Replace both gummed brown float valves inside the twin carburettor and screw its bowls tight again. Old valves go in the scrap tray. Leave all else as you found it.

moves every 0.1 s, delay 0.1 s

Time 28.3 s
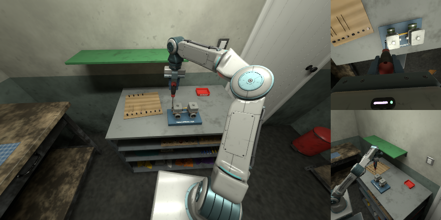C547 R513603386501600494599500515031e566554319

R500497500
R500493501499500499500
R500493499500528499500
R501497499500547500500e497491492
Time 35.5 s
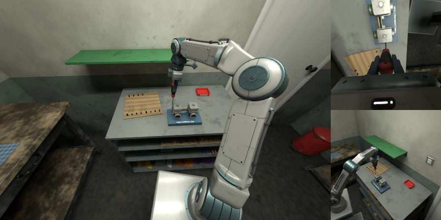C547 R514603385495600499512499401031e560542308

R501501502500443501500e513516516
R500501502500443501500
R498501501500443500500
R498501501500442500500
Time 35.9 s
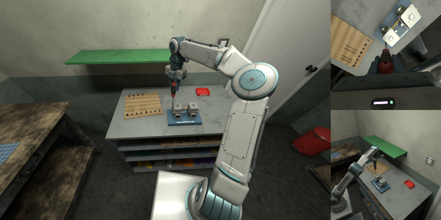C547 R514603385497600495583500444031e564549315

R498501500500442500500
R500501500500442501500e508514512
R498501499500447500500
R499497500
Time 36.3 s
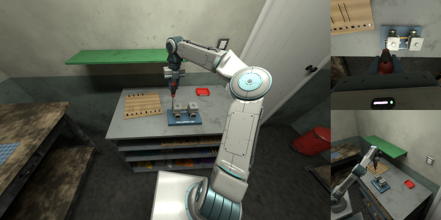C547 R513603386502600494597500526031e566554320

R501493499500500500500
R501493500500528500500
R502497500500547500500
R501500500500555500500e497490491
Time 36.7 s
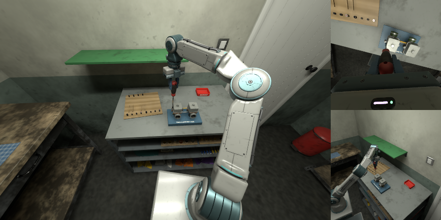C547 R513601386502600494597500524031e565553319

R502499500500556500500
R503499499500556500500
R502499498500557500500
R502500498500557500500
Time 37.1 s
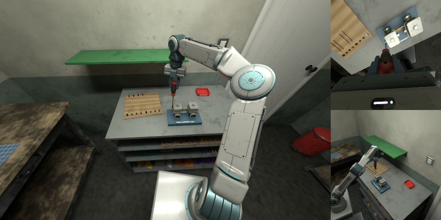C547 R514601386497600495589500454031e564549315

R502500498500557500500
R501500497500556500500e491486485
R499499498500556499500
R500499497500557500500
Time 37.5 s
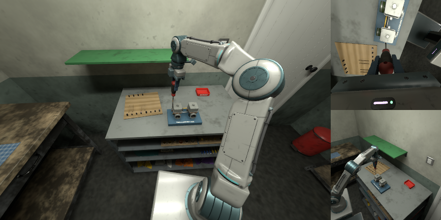C547 R515602384494600499514500401031e559541307

R499499498500557500500
R500499497500557500500
R499500498500557500500
R498500498500556500500e488494492
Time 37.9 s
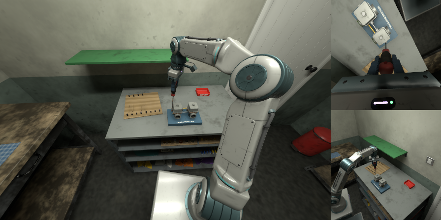C547 R514601384496600503436500424031e552536301

R498499499500556500500
R498499500500557500500
R498500500500557500500
R498500500500557500500
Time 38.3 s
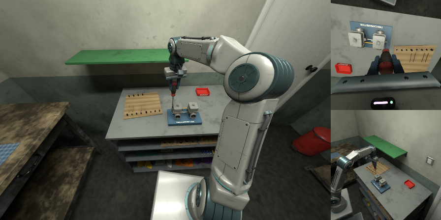C547 R513601383500600505401500486031e548535299

R498499501500557500500
R498499501500557500500
R498500501500557500500
R499500502500557500500
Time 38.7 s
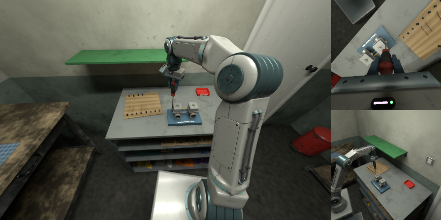C547 R513601384504600504423501564031e542535299

R500500502500556500500e494503505
R500500502500556500500
R501500502500557500500
R501500502500557500500
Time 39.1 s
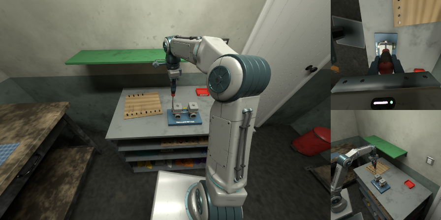C547 R512601384506600499496501600031e539536302

R501499502500557500500
R503499501500557500500
R503500501500553500500
R500502500500533499500
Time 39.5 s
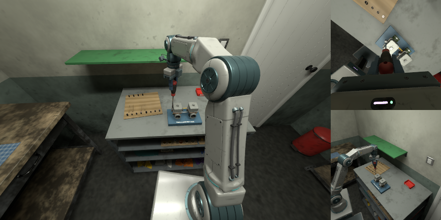C547 R513601385503600495572501569031e535537303

R499503500500512499500
R499504500
R501503500
R500502501
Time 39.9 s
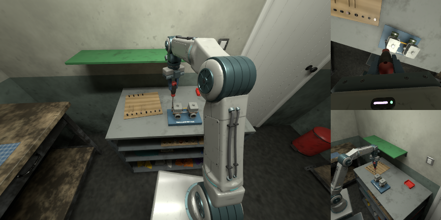C547 R513603385503600494589500545031e534538303

R499501503
R498501504
R498501504
R499501503502500501500
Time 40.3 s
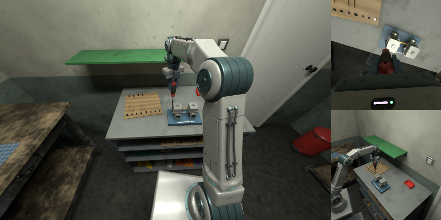C547 R513603386503600493589500545031e534539305

R499501503
R499501504
R498501504
R500502500
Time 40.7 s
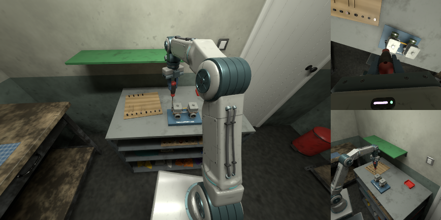C547 R512603387503600493589500545031e533539306

R502503496
hold
hold
hold
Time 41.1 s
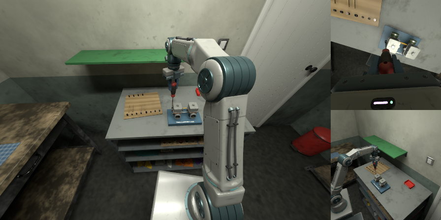C547 R513603386502600495589500545031e534538304

hold
R500501500500477500500
R499501499500453500500e508500500
R499501499500443500500
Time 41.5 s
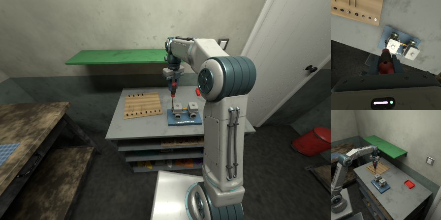C547 R513603386504600495577500564031e535538304

R499501498500442500500
R500501498500442500500
R500501498500442500500
R501501498500442500500
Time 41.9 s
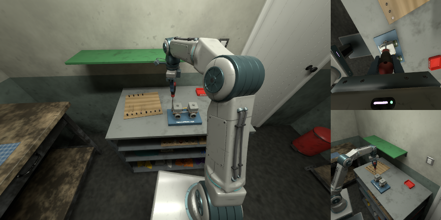C547 R512603385506600499514500599031e538537302

R501501498500442500500
R502501499500442500500e513498497
R501502499500443499500
R501502499500443499500
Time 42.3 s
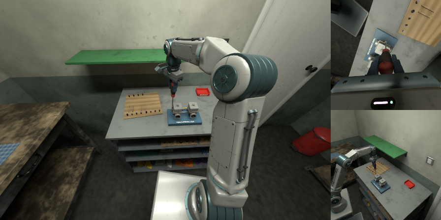C547 R512603384504600503434500575031e542535300

R503502500500442500500
R503502500500442500500e516501501
R503502501500442500500
R503502502500442500500
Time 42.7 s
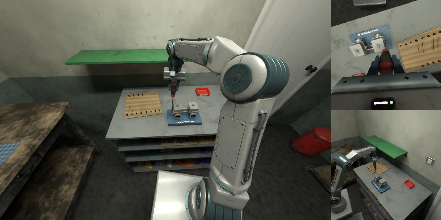C547 R513603383499600505401500490031e549536300

R503502502500443500500
R503502501501443500500
R502502501501442500500e517509511
R500502503500442499500
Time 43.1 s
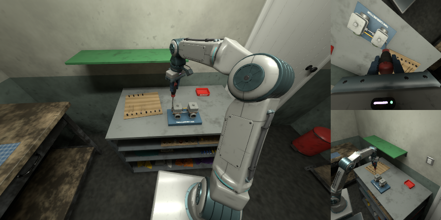C547 R514603384495600503433499425031e554537302

R502502503500443500500
R501502503500443500500
R500501503500442500500
R500501503500442500500e513517519
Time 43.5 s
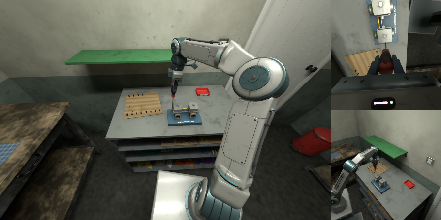C547 R514603385494600499512500401031e560542308

R499501502500443500500
R500501502500443501500
R499501501500442500500
R499501501500442500500
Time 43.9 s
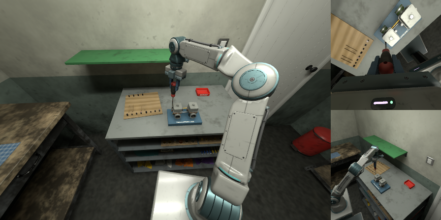C547 R514603386497600495582500443031e564549315

R498501500500442500500e506516515
R498501502499443500500
R499501501499447500500
R499497500
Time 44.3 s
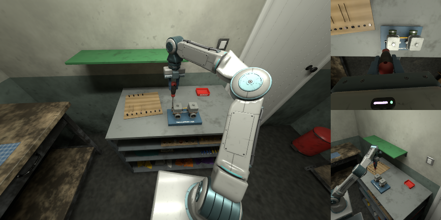C547 R513603386502600494597500525031e566555321

R501493498501500500500
R501493500500528500500
R502497500500547500500
R502499501500555500500e497489490
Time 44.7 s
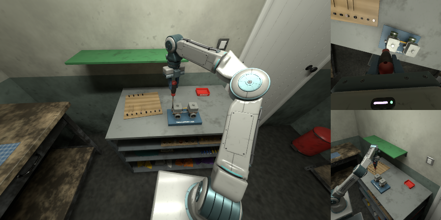C547 R513601386501600494597500524031e565553320

R503500500500556500500
R503500499500556500500
R502499499500557500500
R500499498500557499500e494486485
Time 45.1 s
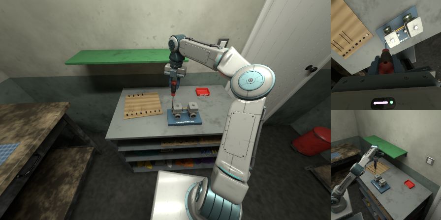C547 R514602386497600494588500453031e564549316

R500499498500557499500
R501500498500556500500
R501499498500556500500
R501499497500557500500
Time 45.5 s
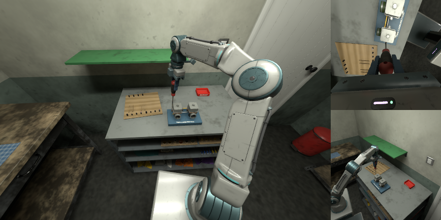C547 R514602385495600498524500403031e561543309

R499500497500557500500
R499500497500557500500e487491488
R499499498500557500500
R498500499500557500500
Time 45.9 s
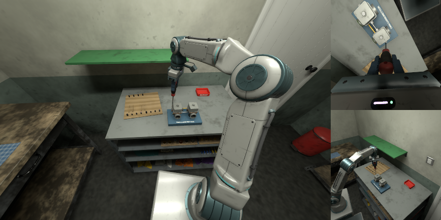C547 R514601384495600503444500417031e555538303

R497499499500556500500
R497500499500556500500
R498499500500557500500
R498500500500557500500
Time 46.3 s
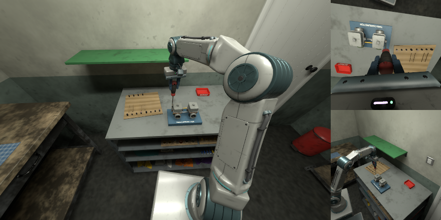C547 R513601384499600505401500486031e548535299

R498499501500557500500
R498500501500557500500e491502504
R498500502500557500500
R499500503500557500500
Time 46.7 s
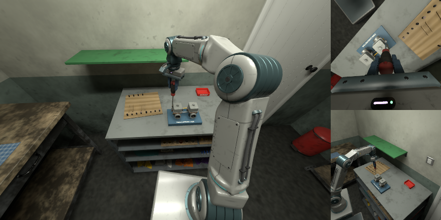C547 R512601384504600504424501564031e543535300

R499499503500556500500
R500499502500556500500
R500500502500557500500
R501500503500557500500
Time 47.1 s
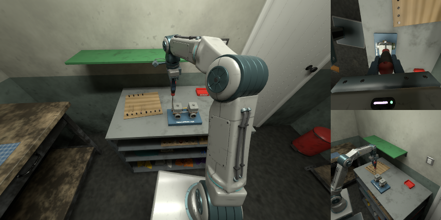C547 R512601385506600499496501600031e538537302

R501500502500557500500
R502500502500557500500
R502500501500553500500e498501502
R502501501500533500500
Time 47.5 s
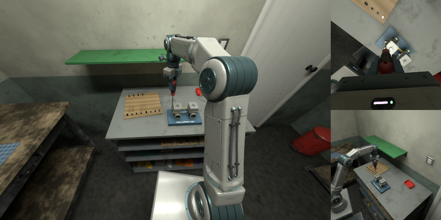C547 R513601386503600495579501562031e535538304

R501503500500512500500
R500504499
R500504499
R501502499
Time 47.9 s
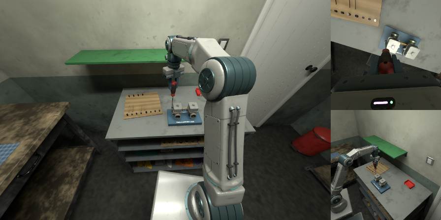C547 R513603386502600494589501545031e535538304

R502501498
R502501497
R502501496
R503501496
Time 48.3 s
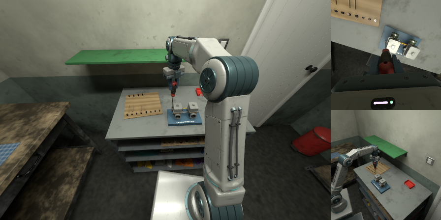C547 R513603386501600496589501545031e535537303

R502501496499501499500
R502501496
R502501496
R500502500
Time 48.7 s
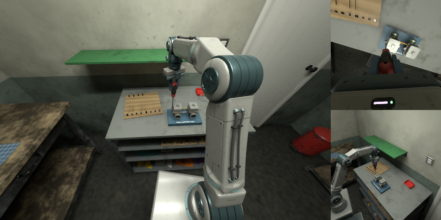C547 R513603384501600497590500544031e536536301

R499503504
R499503504
R499502502
hold
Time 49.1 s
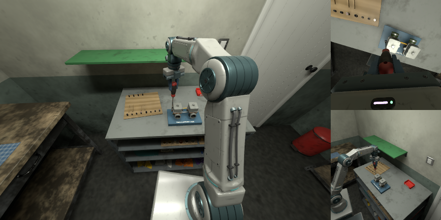C547 R513603385502600495590500544031e535538304

hold
R499501500500476500500
R499501500500452500500
R499501499500442500500
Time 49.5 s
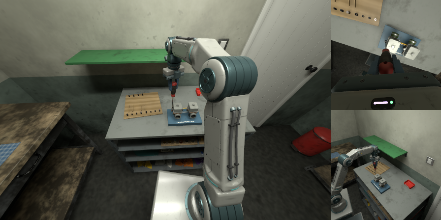C547 R513603386503600495583500555031e535538304

R499501499500442500500
R499501499500442500500
R500501498500441500500
R500501498500441500500e513496495
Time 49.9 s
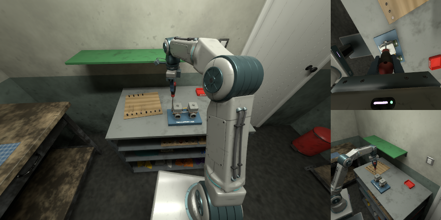C547 R512603385506600498514501599031e537537303

R501501498500441500500
R502501499500442500500
R502501499500442500500
R502501500500442500500
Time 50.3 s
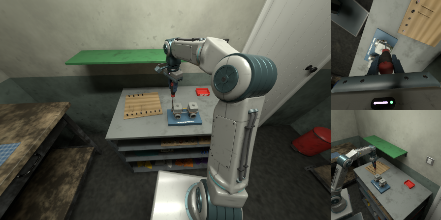C547 R512603384504600503434500575031e542536301

R502501500500442500500
R503502499501442500500e515502500
R503502500501442500500
R503502502500442500500
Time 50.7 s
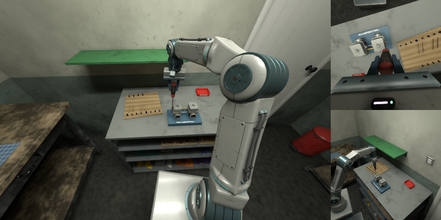C547 R513603384499600505401500490031e550536300

R501502502500442499500
R501502501501442499500
R502502501501442500500e518509511
R501502502500442500500
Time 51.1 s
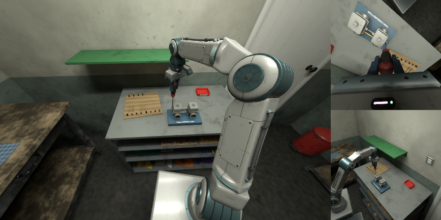C547 R514603384496600503434500425031e553537302

R501502504499442500500
R501502503500442500500
R500502503500442500500
R499501502500442500500
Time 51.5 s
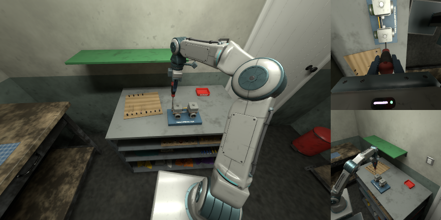C547 R514603385495600499513499401031e560542308

R499501502500442500500e512516517
R499501501500442500500
R500501501500442501500
R499501501500442500500
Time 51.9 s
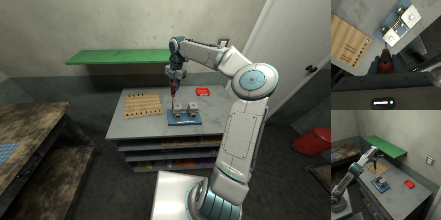C547 R514603385497600495583499445031e564549315

R498501500500442500500
R499501500500442500500e505516514
R499501499500447500500
R500497500
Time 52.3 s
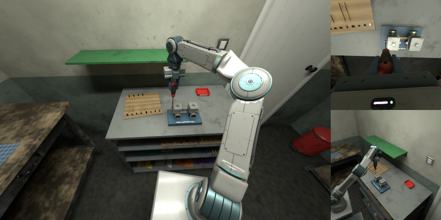C547 R513603386502600495593500536031e567556321

R501493500500500500500
R501493500500527500500
R501497500500546500500
R501499500500555500500
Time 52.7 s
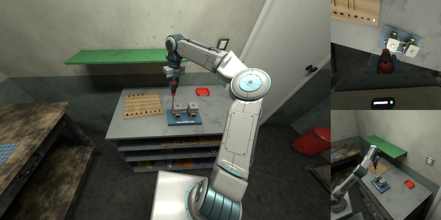C547 R513601386502600494594500535031e566555320

R502499500500557500500e496488490
R502499499500557500500
R502500498500557500500
R502500498500557500500
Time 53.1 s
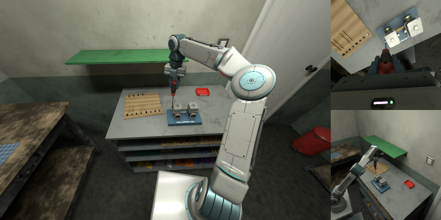C547 R514601385497600495584500446031e564548314

R501499498500557500500
R501499497500556500500e491486486
R500499497500556500500
R500500497500557500500
